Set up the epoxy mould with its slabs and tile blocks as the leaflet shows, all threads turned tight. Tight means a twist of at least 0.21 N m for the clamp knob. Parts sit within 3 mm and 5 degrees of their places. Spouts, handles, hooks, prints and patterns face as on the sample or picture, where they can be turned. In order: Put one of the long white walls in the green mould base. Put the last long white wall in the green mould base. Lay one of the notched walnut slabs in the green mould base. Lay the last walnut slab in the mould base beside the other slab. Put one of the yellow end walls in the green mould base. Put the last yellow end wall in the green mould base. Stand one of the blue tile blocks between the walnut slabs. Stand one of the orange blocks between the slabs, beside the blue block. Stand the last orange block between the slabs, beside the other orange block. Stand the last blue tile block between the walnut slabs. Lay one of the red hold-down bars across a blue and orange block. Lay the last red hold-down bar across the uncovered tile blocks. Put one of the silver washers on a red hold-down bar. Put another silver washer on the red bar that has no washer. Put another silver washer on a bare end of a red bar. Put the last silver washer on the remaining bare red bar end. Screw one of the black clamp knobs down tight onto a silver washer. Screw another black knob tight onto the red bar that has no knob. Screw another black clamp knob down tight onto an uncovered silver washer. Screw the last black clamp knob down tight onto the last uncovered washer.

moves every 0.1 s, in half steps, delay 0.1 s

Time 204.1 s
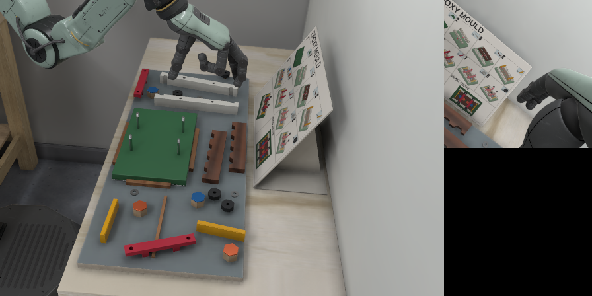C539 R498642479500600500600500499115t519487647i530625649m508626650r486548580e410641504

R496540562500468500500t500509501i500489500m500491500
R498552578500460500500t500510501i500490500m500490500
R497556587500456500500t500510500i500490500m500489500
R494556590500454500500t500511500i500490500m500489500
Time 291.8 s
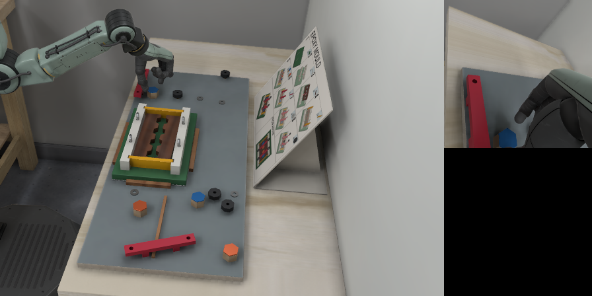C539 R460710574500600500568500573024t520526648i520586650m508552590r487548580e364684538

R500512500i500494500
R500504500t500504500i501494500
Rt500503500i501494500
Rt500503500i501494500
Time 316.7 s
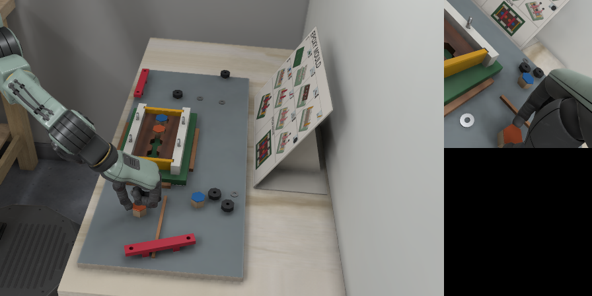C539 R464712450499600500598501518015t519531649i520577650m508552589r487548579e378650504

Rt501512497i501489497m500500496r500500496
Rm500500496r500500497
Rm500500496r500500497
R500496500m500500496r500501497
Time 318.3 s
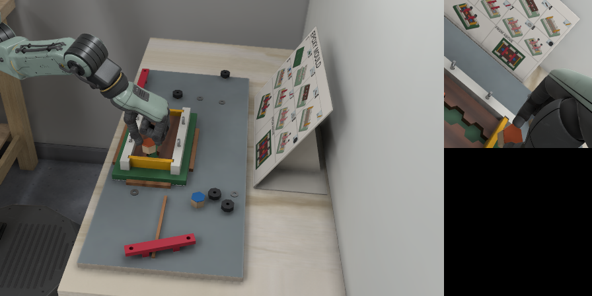C539 R467691485499600499600501501014t519532649i521576650m509554576r487552568e367657525

R507520584503512499500
R504536557500508500500
R502544529
R501542509
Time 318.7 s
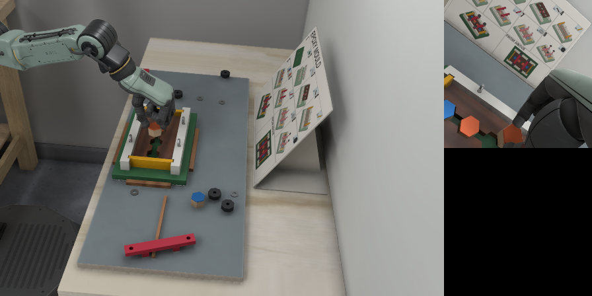C539 R469696505499600499600501492014t519532649i521576650m509554576r487552568e360659532

R500526500
R500510500
R500502500501500498500
hold
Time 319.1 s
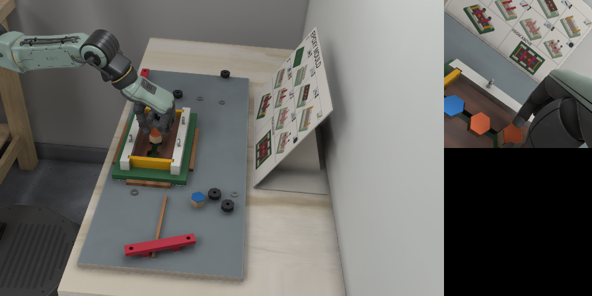C539 R469701505499600499600501492014t519532649i521576650m509554576r487552568e359659533

hold
hold
R498506499
R498514499500502500500
R500516500
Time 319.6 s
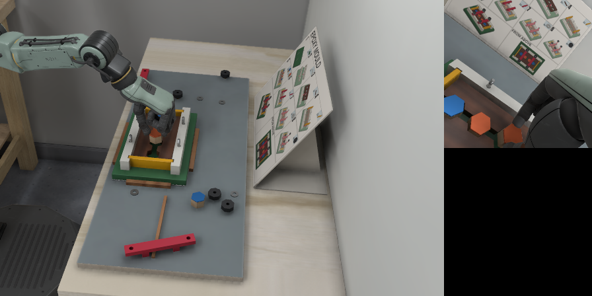C539 R468702505500600500600500492014t519532649i521576650m509554576r487552568e358659533

R500516500
hold
hold
hold
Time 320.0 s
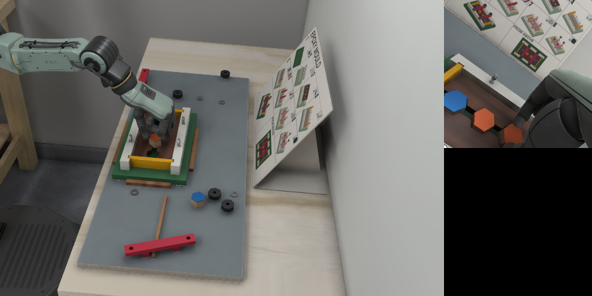C539 R468705505500600500600500491014t519532649i521576650m509554576r487552568e358659533

R501504503
R501506503500502500500
R502508501
R500510500t501505499i501495499
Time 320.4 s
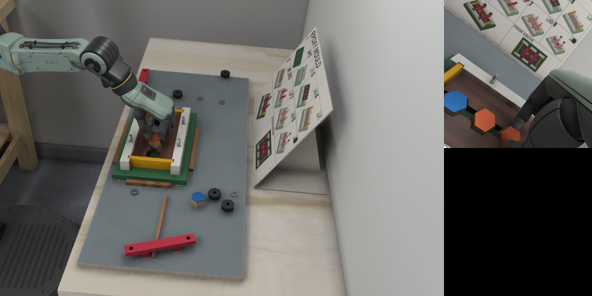C539 R469706505500600500600500490007t519537648i521571649m509554576r487552568e358659533

R497508501t500501500i500499500
Rt500499500i500501500
hold
Rt501498500i500501500
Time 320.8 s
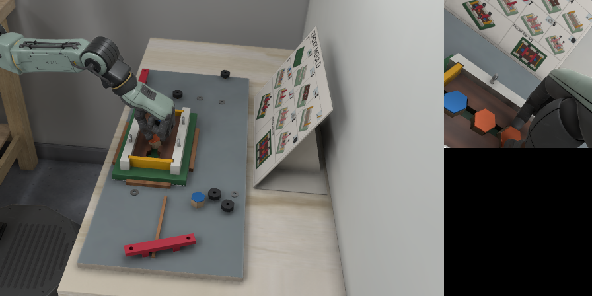C539 R469706505500600500600500490007t519537648i521573649m509554576r487552568e358659533

Rt501498500i500501500
Rt500495501i499504500
Rt500489501i498510500m500499503r500498503
Rt500486501i498511500m500499505r500497507
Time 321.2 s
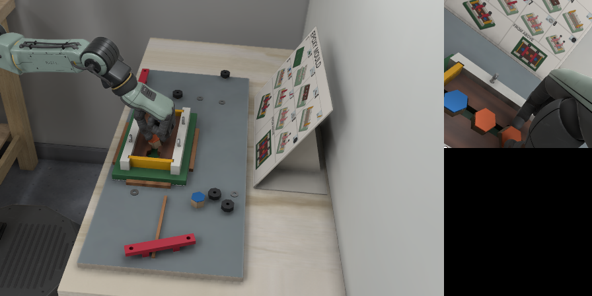C539 R469706505500600500600500490010t519536647i521576649m509554576r487552568e358659533

Rt501486501m499499510r500497508
R500500500t500493501i499504501m500499509r500498507
Rt500501501i500501501m500500507r500500505
Rt500504500m500500503
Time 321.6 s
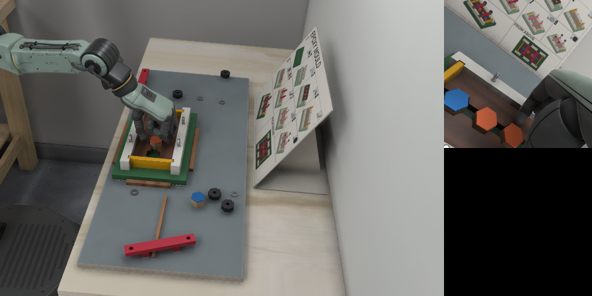C539 R469707505500600500600500490029t520521649i519586650m508552586r487548577e358659533

R500488500m500501502r500500502
R500468500m500501502
R509452488t500502500i500498500
R523444466t500505499i501494499m499500500r500500499
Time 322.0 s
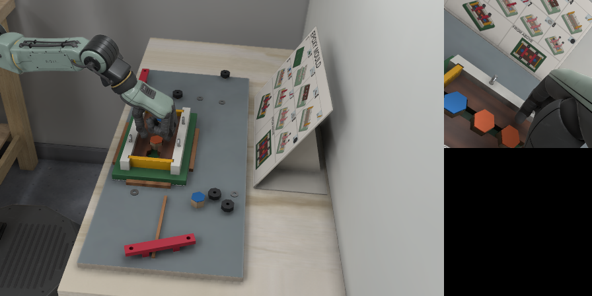C539 R469702505500600500600500490025t520525649i520586650m508552589r487548579e359659533

R538456439500502500500t500502500i500499500m499500501r500500501
R550480418
R557496410499502502500m500500501r500500501
R557498410500502500500
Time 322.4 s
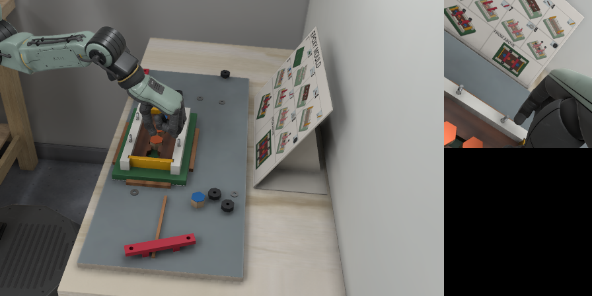C539 R476695493500600500599500489021t520528648i520584650m508552589r487548580e370657527

R557498410500504500500
R557500410
R554504413
R552514419499502497500
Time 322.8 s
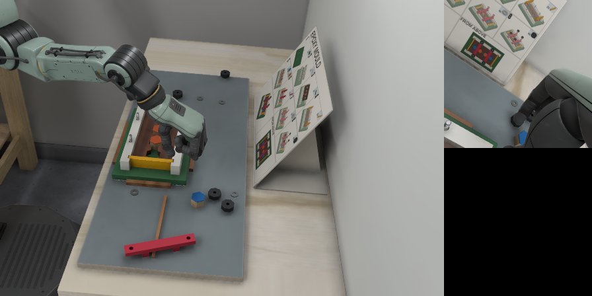C539 R489695473499600500599501487022t520527649i520584650m508552590r487548580e386650515

R539526438
R519538467
R506532489
R502516501
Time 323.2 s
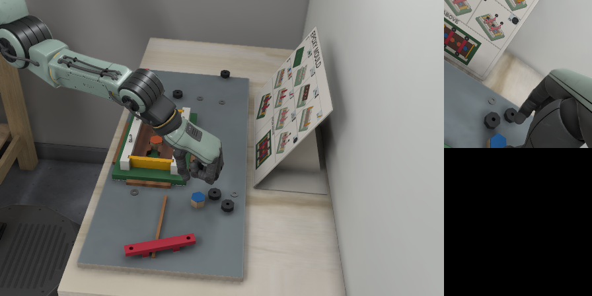C539 R498700460499600501599501487022t520527649i520585650m508552590r487548580e395643506

R501504503498502499500
R499502502
hold
R499512502
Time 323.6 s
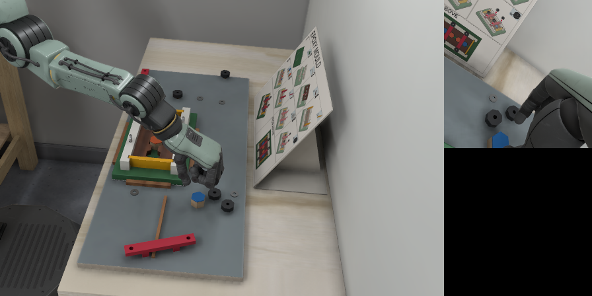C539 R498702460499600500599501486022t520527649i520585650m508552590r487548580e395643506

R499530502
R499542502500502500500
R500542500
R500534500t500503500i500496500
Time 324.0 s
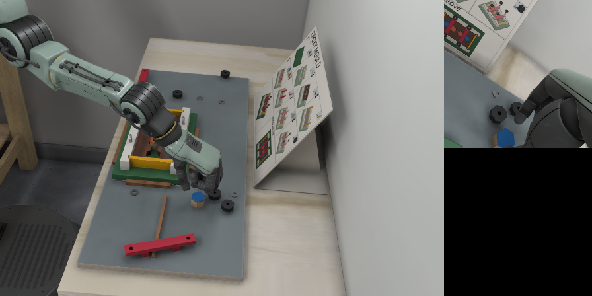C539 R498708460499600500599501485022t520527649i520585650m508552590r487548580e396643506

R500520500t499505500i500494500
R500508500i500494500
Rt500504500i501494500
Rt500501500i500497500
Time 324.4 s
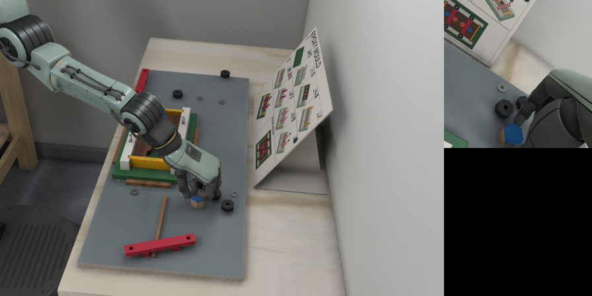C539 R498713460499600500599501485016t519531649i520580650m508552590r487548580e396643506

Rt501503500i501495499m500500499r500500499
Rt501507498i501492497m500500497r500500497
Rt501510498i501490497m500500496r500500496
Rt501510497m500500496
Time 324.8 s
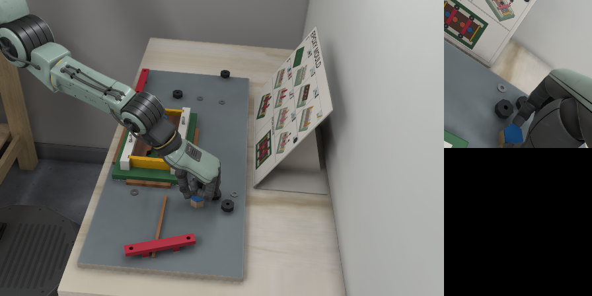C539 R498713460499600500599501485015t519531649i521577650m508552589r487548579e396643506

Rt501511498i501491498m500500496r500500496
Rm500500496
Rm500500496r500500497
Rm500500496r500501497
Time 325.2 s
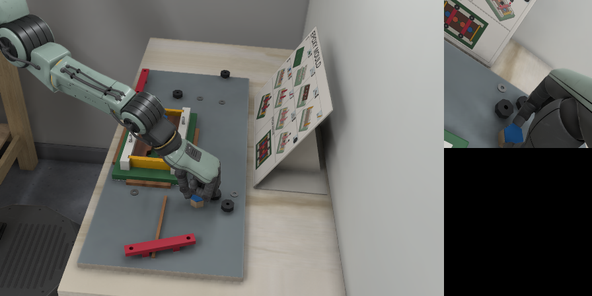C539 R498713460499600500599501485014t520532649i521577650m508553583r487548574e396643506

R500490500
R500472500m500500496r500501497
R499448502
R497424503m500501497r500501497
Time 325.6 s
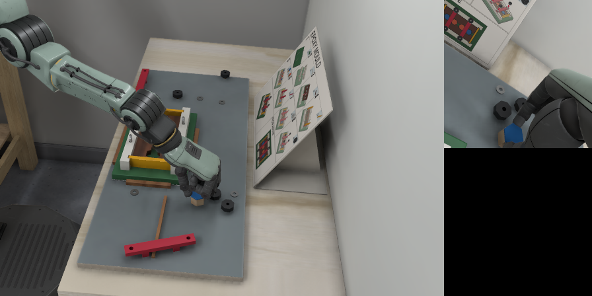C539 R498710460500600500599500485014t520533649i521577650m508553579r487549571e396643506

R485420516500498500500
R468430539
R450454558500496500500r500502499
R438480568
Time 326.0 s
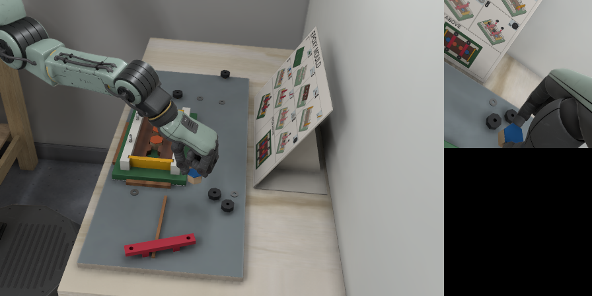C539 R494694464500600499599500486014t520533649i521577650m508554576r487550568e391646510

R434496573501496503500
R433502575501494503500
R436504574
R436506572502496501500
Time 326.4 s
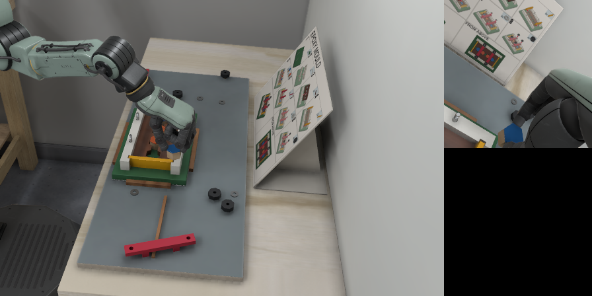C539 R480691479500600499599499489014t520533649i521577650m508554576r487552567e377654520

R445516561
R461534541501496503500
R481544523
R495544509502500501500
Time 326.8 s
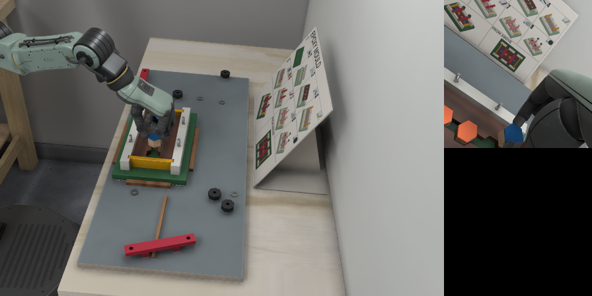C539 R468696493500600499600500492014t520533649i521577650m508554576r487552567e363658529

R499534502
R500516500
R498504499
hold
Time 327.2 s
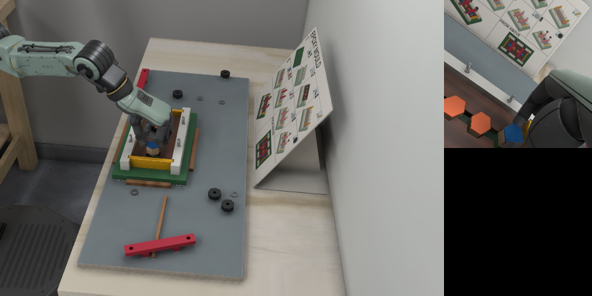C539 R468702493500600500600500492014t520533649i521577650m508554576r487552567e362659530

R500500500
hold
hold
R500506500
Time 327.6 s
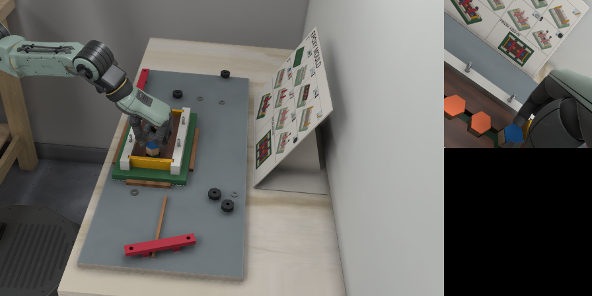C539 R468702493500600500600500492014t520533649i521577650m508554576r487552567e362659530

R499514502
R499518502
R500516500
R500510500
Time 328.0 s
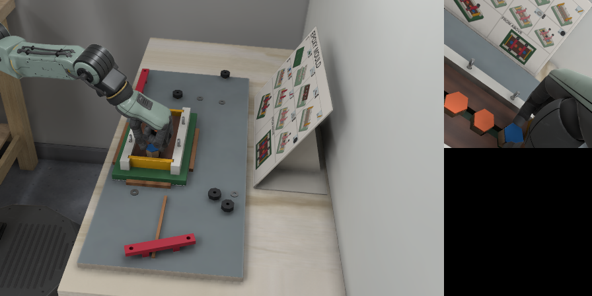C539 R468705493500600500600500492014t520533649i521577650m508554576r487552567e361659530

hold
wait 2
R500504500
R500510500t500508498i501493498
Rt500503499i500498499
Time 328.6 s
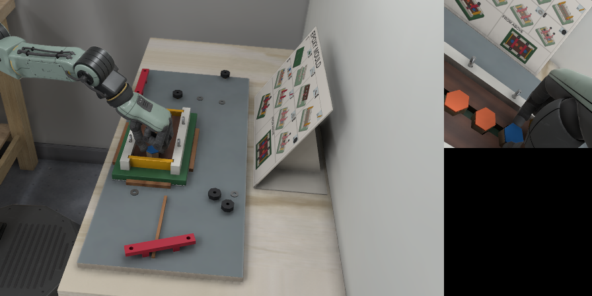C539 R468706493500600499600500492014t520533649i521577650m508554576r487552567e361659530

R500500500t500499500i500501500
hold
Rt500499500
Rt500499500i500501500
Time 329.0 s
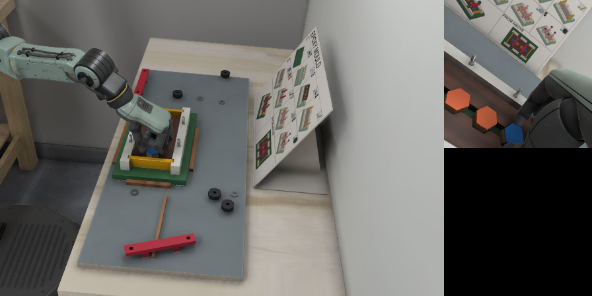C539 R468707493500600500600500492016t519531649i520579650m508554576r487552567e361659530

Rt500497500i499503500
Rt500494500i499507500m500499504r500498503
Rt500496500m500499508r500497507
Rm500498509r500497508
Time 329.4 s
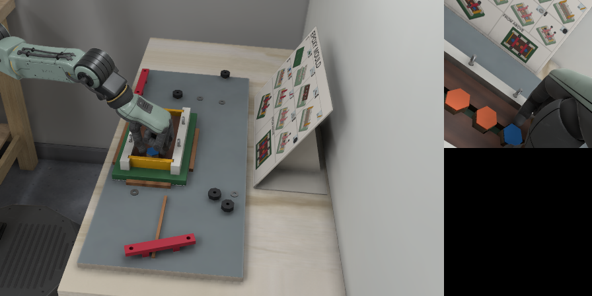C539 R468707493500600500600500492021t519528649i520582650m508553577r487552568e361659530

Ri500501500m500500504r500498508
R500498500m500500503r500499506
R500486500m500500503
R500472500m500499504
